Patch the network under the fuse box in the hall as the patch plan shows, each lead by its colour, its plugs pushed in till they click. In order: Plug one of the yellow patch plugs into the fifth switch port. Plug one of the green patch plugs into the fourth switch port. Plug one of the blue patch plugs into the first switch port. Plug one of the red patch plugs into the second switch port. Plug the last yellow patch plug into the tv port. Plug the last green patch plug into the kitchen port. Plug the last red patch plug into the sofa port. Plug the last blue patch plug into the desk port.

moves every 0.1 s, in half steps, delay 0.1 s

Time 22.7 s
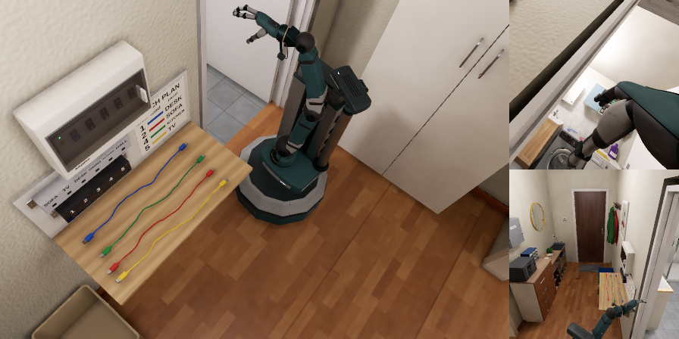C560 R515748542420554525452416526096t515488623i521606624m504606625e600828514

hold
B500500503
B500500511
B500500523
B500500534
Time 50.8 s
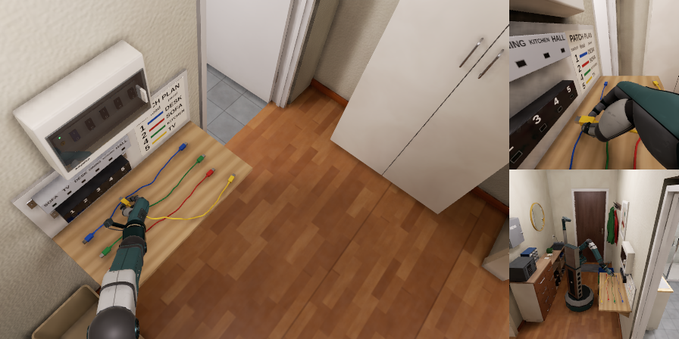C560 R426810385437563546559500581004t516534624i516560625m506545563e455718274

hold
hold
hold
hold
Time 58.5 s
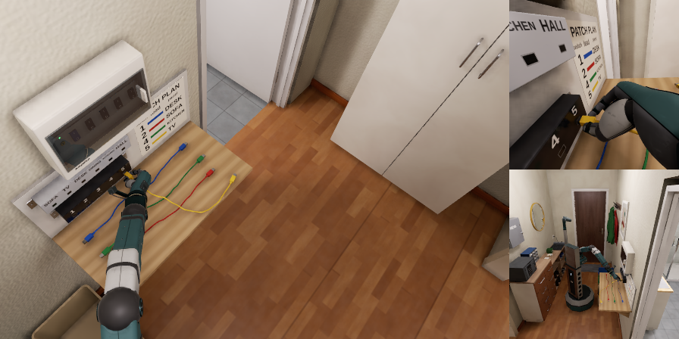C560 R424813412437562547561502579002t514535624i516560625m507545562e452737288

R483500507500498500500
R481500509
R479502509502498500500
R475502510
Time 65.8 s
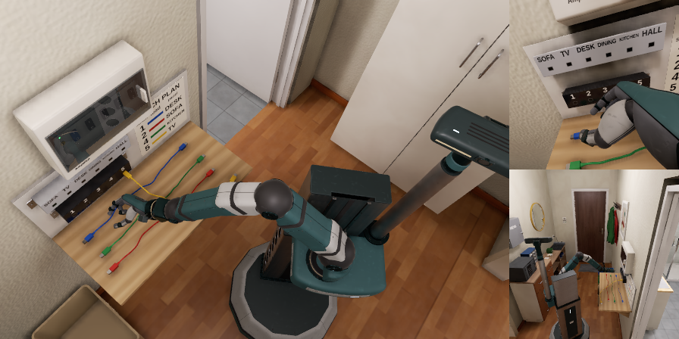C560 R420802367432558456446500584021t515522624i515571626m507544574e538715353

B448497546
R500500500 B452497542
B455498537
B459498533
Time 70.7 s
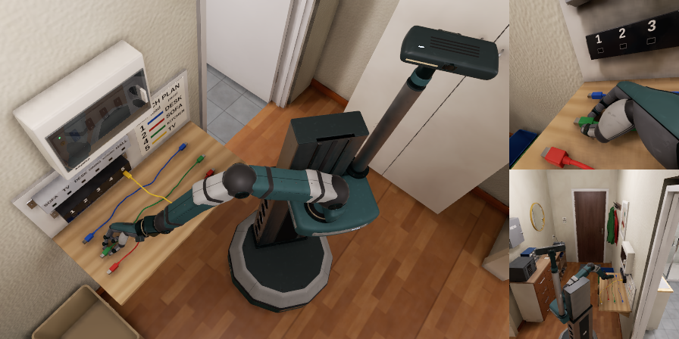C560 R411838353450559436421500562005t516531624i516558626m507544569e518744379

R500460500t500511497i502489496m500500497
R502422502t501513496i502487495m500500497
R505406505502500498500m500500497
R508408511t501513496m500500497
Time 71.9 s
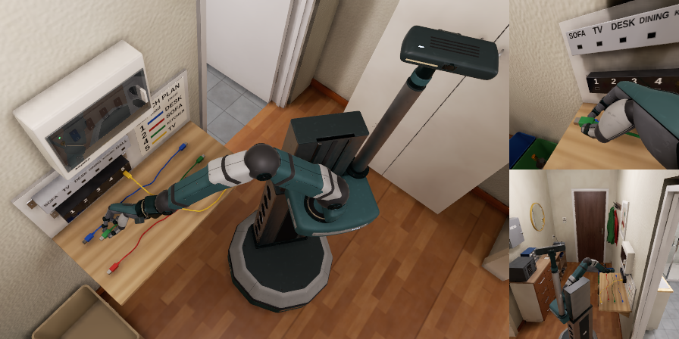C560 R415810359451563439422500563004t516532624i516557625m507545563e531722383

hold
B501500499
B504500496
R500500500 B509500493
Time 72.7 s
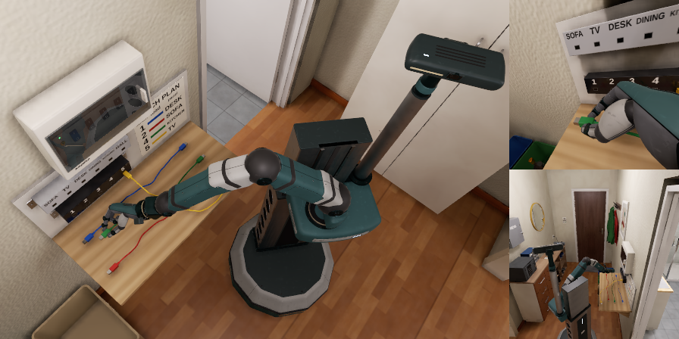C560 R415810360449563441425500566004t516532624i516558625m507545563e532722380

R500500500 B530499475
B535499472
R500500502 B539499470
B542499467
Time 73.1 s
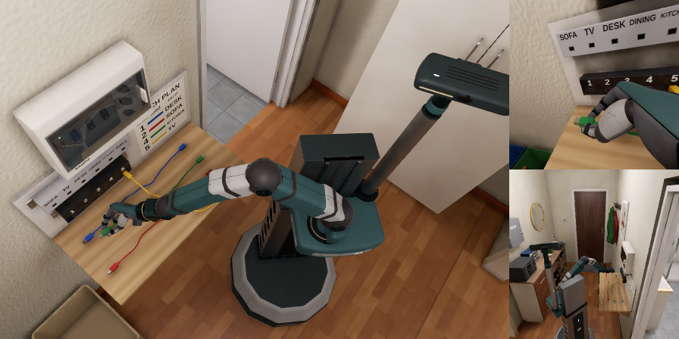C560 R415810361444563446430500572004t516532624i516558625m507545563e532722372

B545499463
B549498459
B553498456
R500500500 B556498455
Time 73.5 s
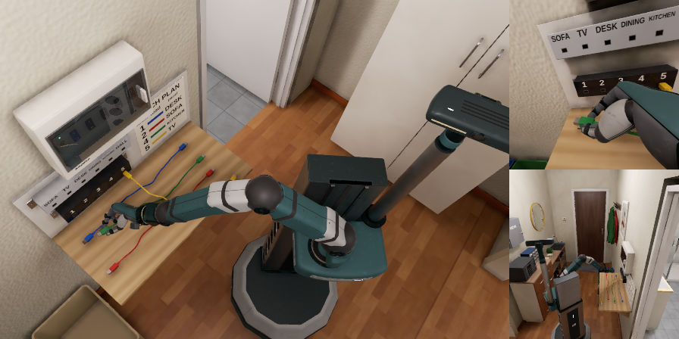C560 R414810362439563452438500578004t516532624i516558625m507545563e532722359

B558497453
B561497449
B563497449
B565497448
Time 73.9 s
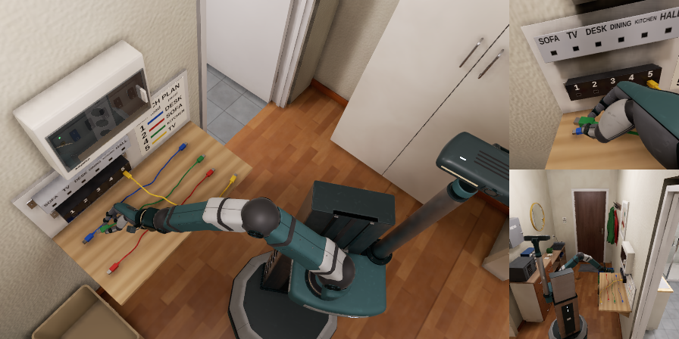C560 R414810363433563461450500587004t516532624i516558625m507545563e530722343

R500500502 B567496445
B569496444
B571496444
B573496442
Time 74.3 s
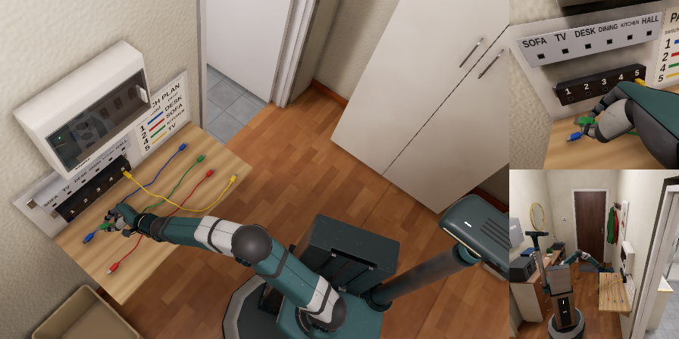C560 R414810365426563475468500595004t516532624i516558625m507545563e525722325

B573496441
R500500502500500500500 B573496441
B573495440
B574495439
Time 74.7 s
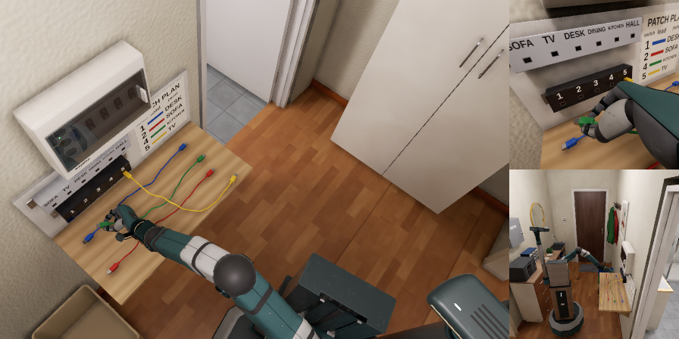C560 R414810367423563489486500599004t516532624i516558625m507545563e516722307

B574496442
B573496443
B573495440
B572495441
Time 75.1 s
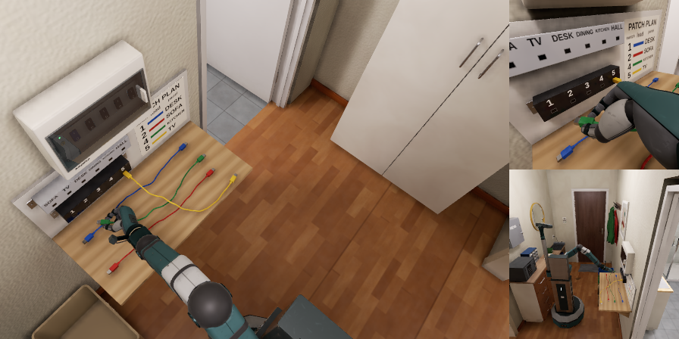C560 R414810368422563504505500600004t516532624i516558625m507545563e503722290

B570496445
B569496447
B568496446
Rt502513496 B565496448
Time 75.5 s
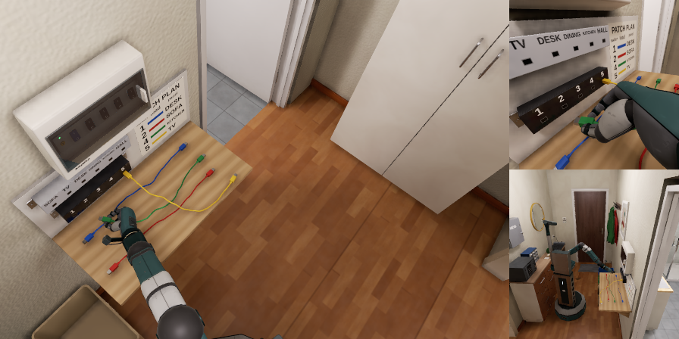C560 R415810370424563518523500597004t516532624i516558625m507545563e488722277

B563496450
B561497452
R498500500 B558497455
B555497457
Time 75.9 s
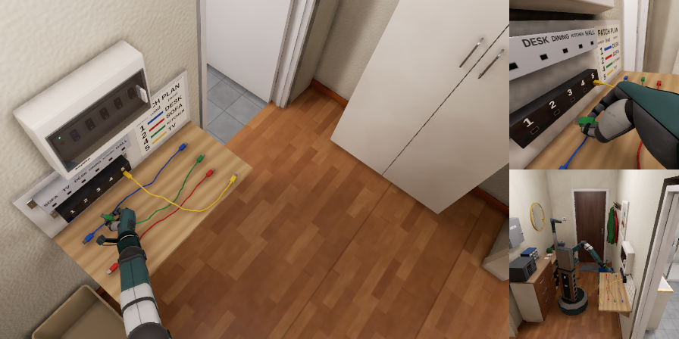C560 R416810371428563528536500593004t516532624i516558625m507545563e473722267

Rt502514496i502486495 B552498461
Rt502513496i502487495 B549498464
B546498465
B542498469
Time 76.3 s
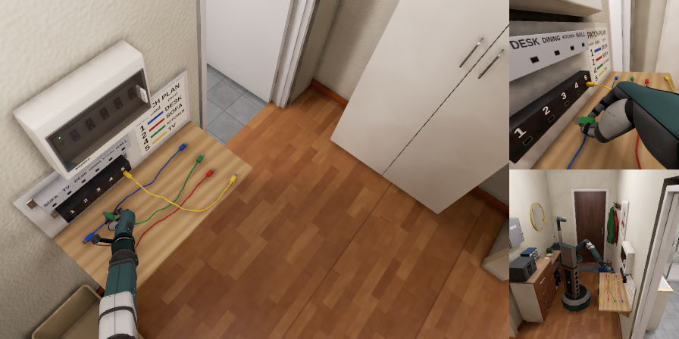C560 R417810372433563539550500587004t517532624i516558625m507545563e460722262

B538499473
B535499476
B530499478
R500500500 B526499482
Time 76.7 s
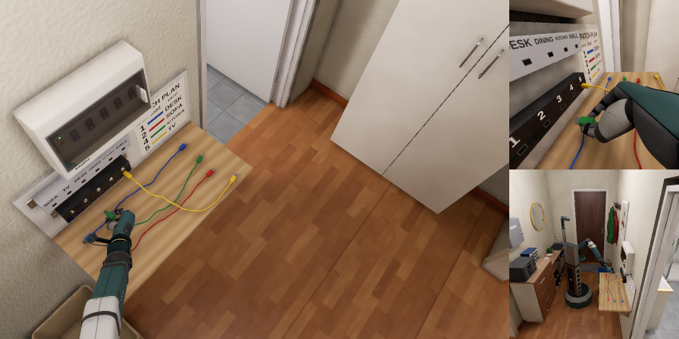C560 R417810372436563544557500582004t517532624i516558625m507545563e449722258

B522500486
R500500498 B518500489
B513500491
B509500493
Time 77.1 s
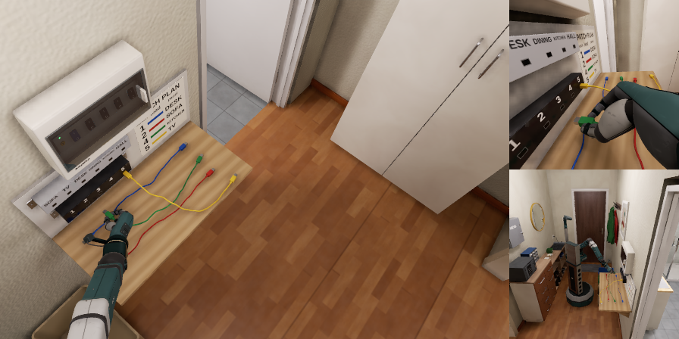C560 R416810372439563548561500579004t517532624i516558625m507545563e442722257

B505500495
hold
hold
hold
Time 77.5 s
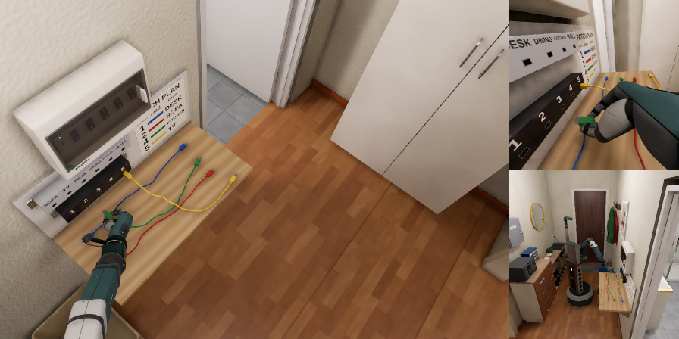C560 R416810372439563548562500578004t517532624i516558625m507545563e440722257

B500500500
hold
hold
hold
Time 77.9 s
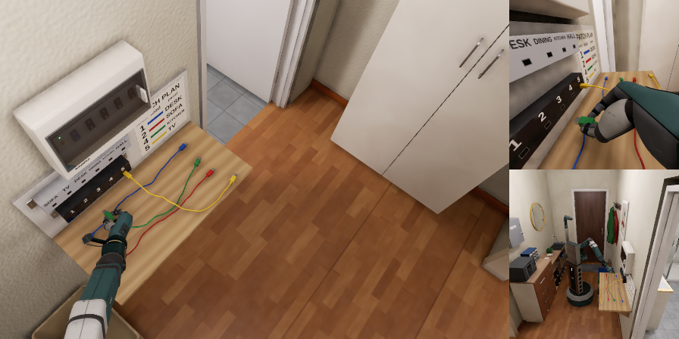C560 R416810372439563548562500578004t517532624i516558625m507545563e440722257

hold
hold
Rt500513496
R505502520
R514506557502502498500
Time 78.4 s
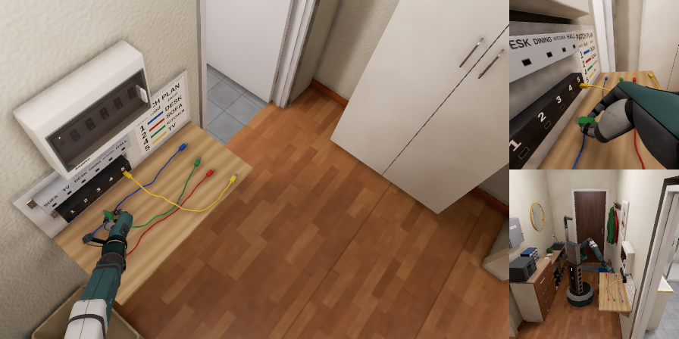C560 R416810372439563548562500578004t517532624i516558625m507545563e440722257

R521510578502504498500
R523510576502504500500t501514496i503486495
R520506566t501517495i503483494
R514506559502502498500t501520493i503481492
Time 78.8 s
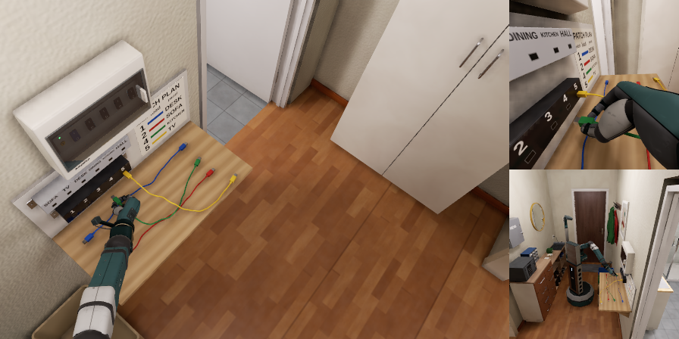C560 R420812388441563550564499577004t517532624i517558625m507545563e441732264

R505506550t501522492i503478490
R491502538502500500500t502525490i505476488
R487500522502498500500t502527489i505473487
R495500509t502521493i502480491
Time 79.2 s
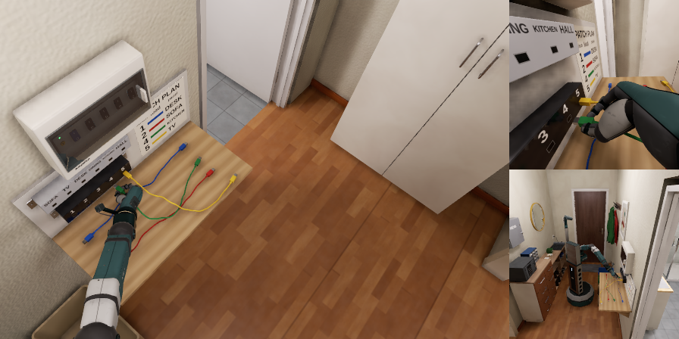C560 R419813398441563550564498577004t516532624i517557625m507545562e441742269

Rt501513496i502487495
Ri502488496
hold
Rt501513496
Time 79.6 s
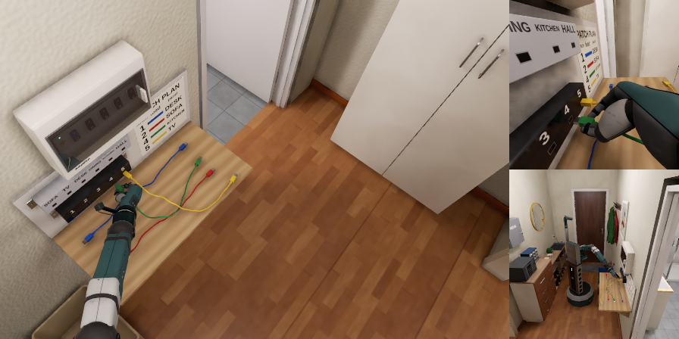C560 R419813399441563550563498577004t517532624i516558625m507545562e441744270

hold
hold
hold
R498500500
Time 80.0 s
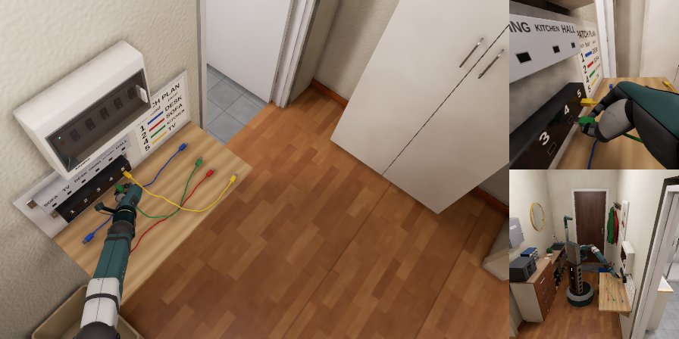C560 R419813399441563550564497577004t517532624i516558626m507545562e441743270

R496500503
R495498505498500500500
R493498505
R494500503498498498500
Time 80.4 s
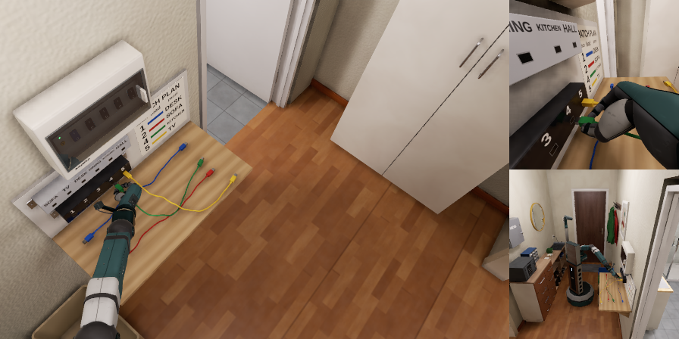C560 R418812400441563550563498577004t517532624i516558626m507545562e441744270

R494500503
R494498503
R494500503
R494500503
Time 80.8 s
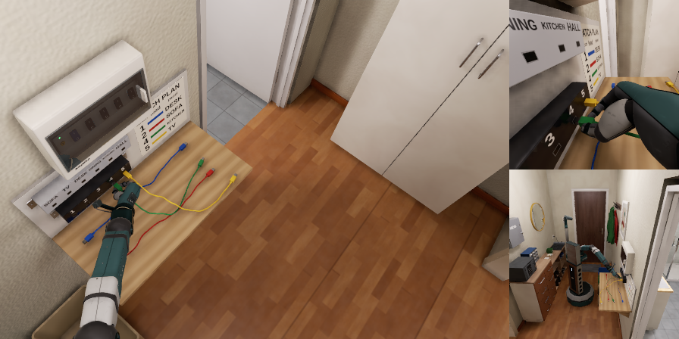C560 R417813400441564549563498578004t517532624i516558626m507545562e440745271

R494500503
R494500503
R493500505t501514496i503484494
R493500505502500500500t501517494i504481492
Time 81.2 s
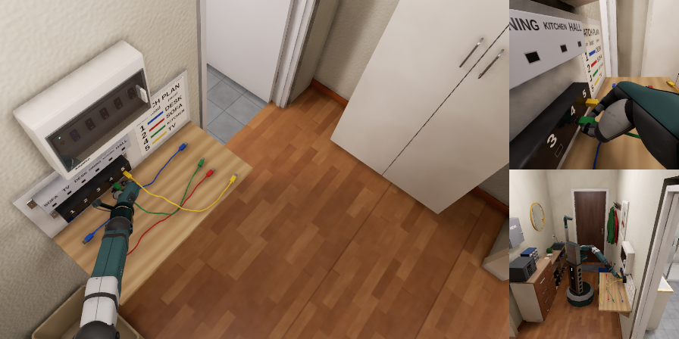C560 R416812401441564549563499578004t516533624i516558626m507545562e440746271

Rt502520493i504478490
R494502501500500500500t502523492i503476489
Rt502526490i502474487
Rt503527489i504473486
